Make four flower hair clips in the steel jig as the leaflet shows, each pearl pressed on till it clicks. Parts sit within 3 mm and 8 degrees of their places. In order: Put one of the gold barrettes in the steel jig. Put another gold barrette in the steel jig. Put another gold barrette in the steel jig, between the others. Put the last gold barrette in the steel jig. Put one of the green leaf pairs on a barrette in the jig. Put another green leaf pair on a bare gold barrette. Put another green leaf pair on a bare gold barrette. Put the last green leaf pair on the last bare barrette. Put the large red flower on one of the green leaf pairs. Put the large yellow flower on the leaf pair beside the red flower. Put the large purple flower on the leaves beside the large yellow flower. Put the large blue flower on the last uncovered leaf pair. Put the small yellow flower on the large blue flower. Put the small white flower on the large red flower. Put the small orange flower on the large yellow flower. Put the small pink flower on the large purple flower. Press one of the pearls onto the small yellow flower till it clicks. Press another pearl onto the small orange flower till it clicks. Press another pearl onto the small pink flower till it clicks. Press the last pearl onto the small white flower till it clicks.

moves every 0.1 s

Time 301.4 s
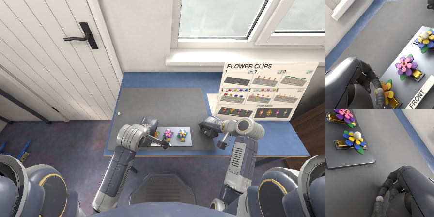C556 R555656318500600500436500577002t518534606i518557608m507545563r490543556l478542551e549632234 L489647314500600500466500406002t517466606i518443608m507456563r490457556l478459551e450630226 E500556

R500493499 Lt501497499i501505497
R498485499 Lt500499500i500502499
R491477499 Lt500501500i500499500
R480473498 L500499499t500502500i500498500
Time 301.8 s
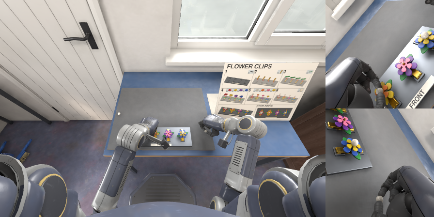C556 R554652318500600500436500577002t518534606i518557608m507545562r490543556l478542551e549632236 L489647314500600500466500406002t517466606i518443608m507456563r490457556l478459551e450630226 E500556

R463476496 L499496500t500503500i500497500
R449482494 L496492501500501500500t500504500i500496500
R442490493 L487488507500506500500t500506500i499492500m500501504r500501502l500500502
R441497493 L475488516500510500500t500504500m500501506r500502506l500501503
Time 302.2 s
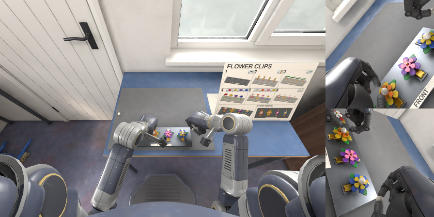C556 R533642316500600500436501577002t518534606i518557608m507545562r490543556l478542551e551632234 L486644315500600500462500408009t517471606i518437608m507456564r490458556l478459551e449631230 E500556

R442500494 L460493526500515500500t500502500m500500506r500501505l501502506
R445500495 L449498533500520500500m499500506
R458500496 L445500536500523500500m499500505r500500502l500500503
R473500496 L444500536500523500500m500500504r500500502l500500502
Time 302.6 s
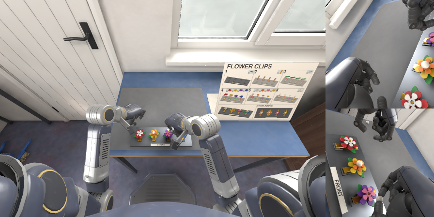C556 R510643314501600500436501577002t518534606i518557608m507545562r490543556l478542551e555632236 L466643329500600500437500422013t517473606i517433608m506457572r490459562l479460557e443633247 E500556

R488500497 L444500535500523500500r500500502l500500502
R497499499501500501500 L447502533500522500500r500500502
L457510527500517500500m500500501r500500502e468486531
R501500499 L470517519501512500500l501500501
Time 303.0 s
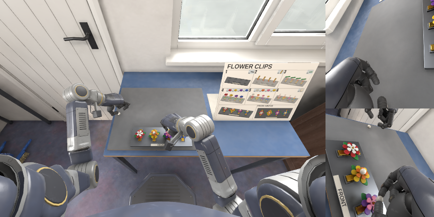C556 R507643313500600500436500577002t518534606i518557608m507545562r490543556l478542551e555632237 L443645344500600499416500445013t517473606i517433608m507456574r490459564l478460559e428627265 E500556

L484518509501507500500r500501501
L496514502r500501501
L501508500
L501502499
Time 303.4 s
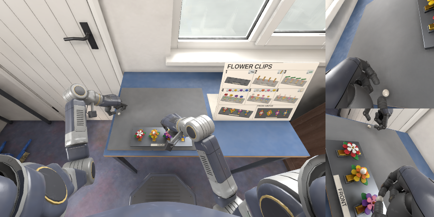C556 R507643313500600500436500577002t518534606i518557608m507545562r490543556l478542551e555632236 L439651347500600500413500451013t517473606i517433608m506456574r490460566l479461559e426627267 E500556

hold
hold
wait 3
R502500499
hold
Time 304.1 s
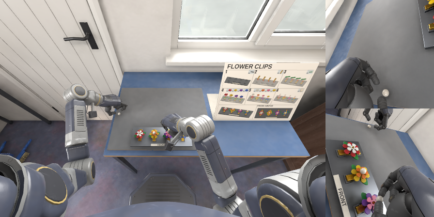C556 R507643313500600500436500577002t518534606i518557608m507545562r490543556l478542551e555632236 L439651346500600500413500451013t517473606i517433608m506456574r490460566l479461559e426627267 E500556

hold
hold
R500503499 L501504499
R501506499 L501508499
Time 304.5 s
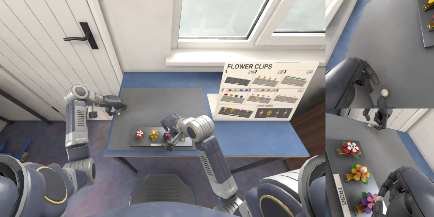C556 R507644313500600500436499577002t518534606i518557608m507545562r490543556l478542551e555632236 L439653346500600500413500451013t517473606i517433608m506456574r490460566l479461559e427627266 E500556

R501507499 L501509499
R501506499 L500508499t500496500i500505499
R500504500 L500506499t500495500
R500503500 L500503499i500505500
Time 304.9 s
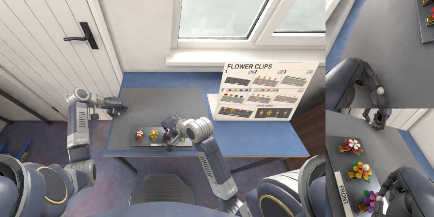C556 R507646314500600500436500577002t518534606i518557608m507545562r490543556l478542551e556632234 L439656346500600500413500451008t517470606i518437607m506456574r490460566l479461559e427627265 E500556

R500503499 Li500505500
R501503499 Li500505500
R501503499 L501499499t500499500i500505500
R501503499 Lt500497500i500505500
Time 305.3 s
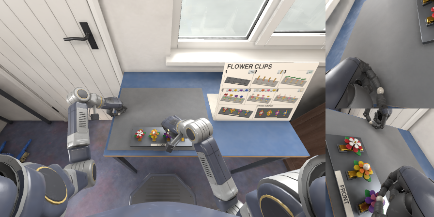C556 R507647314500600501436499577002t518534606i518557608m507545562r490543556l478542551e556632233 L439656346500600500413500451004t517468606i518442608m506456574r490460566l479461559e427627265 E500556

R501503499 Lt500498500i500503500
Lt501499499i501502498m500500499
Lt501497498i501504497m500500497r500500497l500500497
Lt501496498
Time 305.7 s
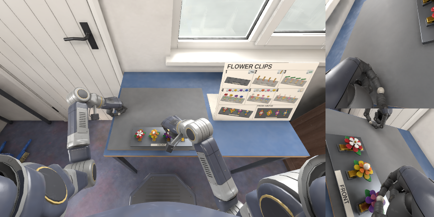C556 R508648314499600501436499577002t518534606i518557607m507545562r490543556l478542551e556632233 L439656346500600500413500451002t518467606i519443608m506456572r490460564l479460558e427627265 E500556

Lt500495498i500505498m500500497r500500497
Li501505498m500500497r500500497l501500498
R501500499500500500500 Lm500500497l501499498
Li501505498m500500497r500500497l501499498
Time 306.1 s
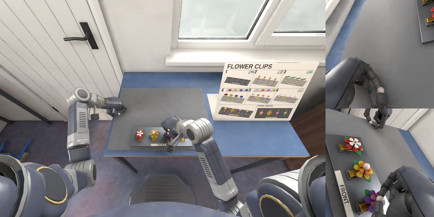C556 R508647314499600501436499577002t518534606i518557607m507545562r490543556l478542551e556632233 L439656346500600500413500451001t518466606i519443608m507456569r490460561l479460555e427627265 E500556

Lm500500497r500500497l500500498
R500500499
Lm500500497r500499497l500500498
R501500499
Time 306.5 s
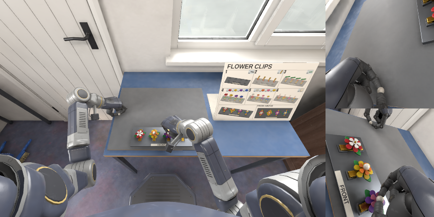C556 R507647314499600501436499577002t518534606i518557607m507545562r490543556l478542551e556632233 L439656346500600500413500451001t518466606i519443608m507456566r490460558l479460553e427627265 E500556

hold
Li501506497m500499498r500499499l500499499
Rt500503499
Rt500502500i501497499 L500495499r499499499l500499499
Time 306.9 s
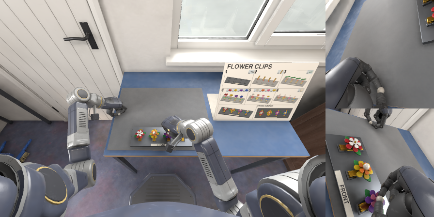C556 R508647314499600501436499577002t518534606i518557607m507545562r490543556l478542551e556632233 L439656346500600500413500451002t518466606i519443608m507455563r490459557l478459552e427627265 E500556

Rt500499500i500500501 L501489499t500495498r499499499
Rt500498500i500502500 L505480495500498500500
Rt500497500i499503500 L511473489500494500500r500499499
R501497499t500496500i499504499 L521474479500487500500
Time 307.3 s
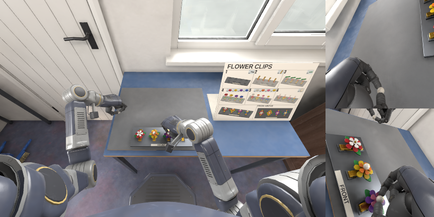C556 R508647313500600500436500577006t518531606i518560608m507545562r490543556l478542551e556632233 L442647343500600500417500445002t517466606i519443608m507455563r490458556l478458551e428628265 E500556

R500493499t500494500i499508499m500499503r500498502l500499501 L531480468500481500500
R500489498500500500500t500497500i499506500m500499506r500499504l501497503 L538488462500477500500
R500487499r500497505l501498505 L541495460499476500500
R500490500m500500506r500499506l500499503 L541499460499476500500
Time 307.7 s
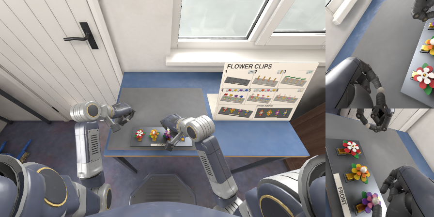C556 R507643314500600500436500577012t518527606i517566608m506544568r490541560l479539555e555632236 L459642326500600500441500419002t517466606i519443608m507455563r490457556l478458551e443633247 E500556

Rm500500506l500500502 L540500461500476501500
R500499499r500500504l500500502 L532500467500480500500
Rm500500503 L521500477500487500500
Rr500500502 L511501488500493500500
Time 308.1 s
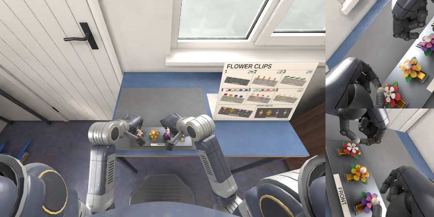C556 R507642314500600500436500577012t518528606i517566608m507544573r490540565l478539557e555632237 L470642315500600500463500407002t517466606i519443608m507455563r490457556l478458551e455629225 E500556

Rl500500502 L504500496
Rr500500501
hold
Rl501500501 L500500499
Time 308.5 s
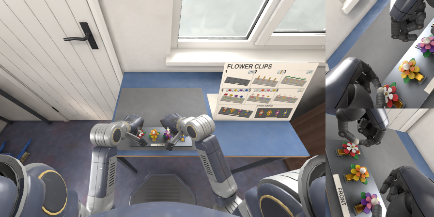C556 R507643314500600500436500577012t518528606i517566608m507544574r490540566l478539559e555632237 L472642314500600500465500406002t517466606i519443608m507455563r490457556l478458551e456629224 E500556

L499503499
L498506499
L499507499
L500506499
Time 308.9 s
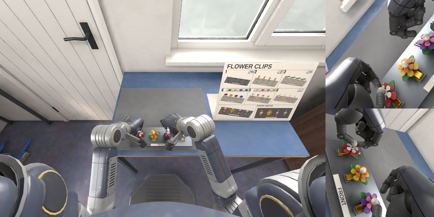C556 R507642314500600500436500577012t518528606i517566608m507544574r490540566l479539559e555632237 L471645314500600500465500406002t517466606i519443608m507455563r490457556l478458551e457628222 E500556

L500504499
L500503499
L500503499
L500504499
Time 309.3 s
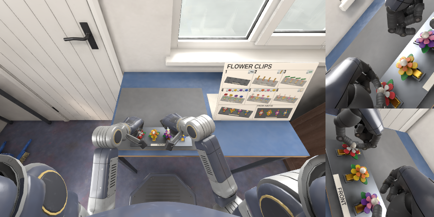C556 R507642314500600500436500577012t518528606i517566608m507544574r490540566l479539559e555632237 L471647314500600500465500406002t517466606i519443608m507455563r490457556l478458551e458628221 E500556

L500503499
L500503499
hold
L500503499
hold
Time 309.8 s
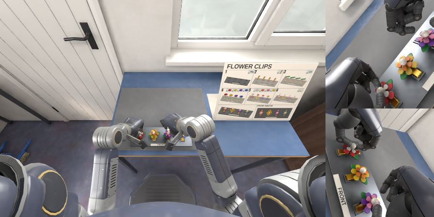C556 R507643314500600500436500577012t518528606i517566608m507544574r490540566l479539559e555632237 L471648314500600500465500406002t517466606i519443607m507455563r490457556l478458551e458627220 E500556

hold
L500500499500500500500
hold
hold
hold
L500500499
hold
hold
R500499499 L500500499
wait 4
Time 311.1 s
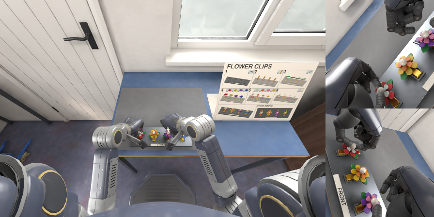C556 R507642314500600500436500577012t518528606i517566608m507544574r490540566l479539559e555632237 L471647314500600500465500406002t517466606i519443608m507455563r490457556l478458551e458627220 E500556

hold
R508500500500501499500 Lt501498499i501503499
R518499502500502499500 Lt500500499i500501500
R531499503500504500500 Lt500502500i500499500
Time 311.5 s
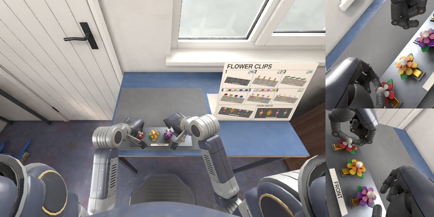C556 R513642314500600500438500578012t518528606i517566608m507544574r490540566l479539559e555632236 L471647314500600500465500406002t517466606i519443608m507455563r490457556l478458551e458627220 E500556

R542500504500505500500 L500499499t500503500i500497500
R549500505500506500500 L500496499t500505502i500496500
R550499505500506500500 L497492500t500507501i499491500m500501503r500501502l500501501
R549499505500506500500 L487488502500503500500t500504500i499493500m500500506r500502506l500501504
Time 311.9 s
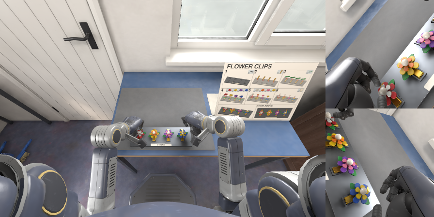C556 R534642317500600500445500584012t518528606i517566608m507544574r490540566l479539559e552631232 L470645314500600500464500407012t517473607i518436608m507456564r490458557l478459552e457628221 E500556

R546500505500506500500 L475488505500506500500m500500506r500501505l500501503
R535500504500505499500 L462492508500508500500m500500506r500501503l501501505
R522500502500503499500 L454497509500510500500t500499500m500501505r500500502l500500503
R510500500 L461499507500508500500m500501504r500500502l500500503
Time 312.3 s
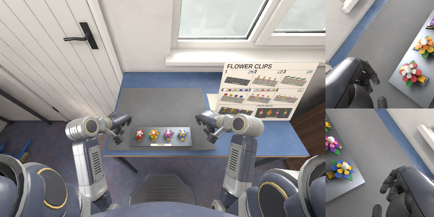C556 R548642318500600500450500587012t518528606i517566608m507544574r490540566l479539559e550632234 L453642318500600500453500412013t517473607i518433608m507456572r490459562l478460557e454631232 E500556

R502499499 L475499504500505500500r500500502l500500502
L488500501500503500500r500500502
Lm500500501r500500502
Lr500500502l501500501
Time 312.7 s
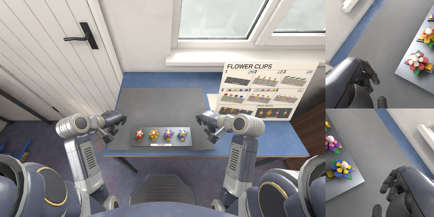C556 R548642318500600500450500587012t518528606i517566608m507544574r490540566l479539559e550632234 L448642319500600500449500414013t517473607i518433608m507457574r490459564l478460558e452632237 E500556

Lr500500502
hold
Ll500501501
hold
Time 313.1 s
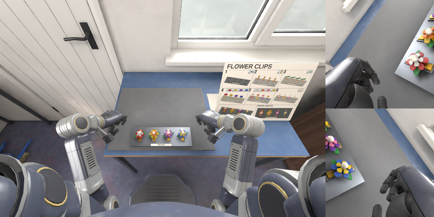C556 R548642318501600500450500587012t518528606i517566608m507544574r490540566l479539559e550632234 L448642319500600500449500414012t517472607i518433608m507457574r490459566l479461560e452632237 E500556

L500499499
hold
hold
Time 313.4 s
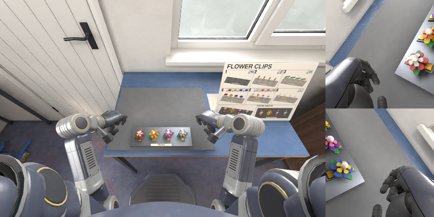C556 R548642318500600500450500587012t518528606i517566608m507544574r490540566l479539559e550632234 L448642319500600500449500414012t517472607i518433608m507457574r490459566l478461560e452632237 E500556

hold
hold
hold
hold
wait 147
done
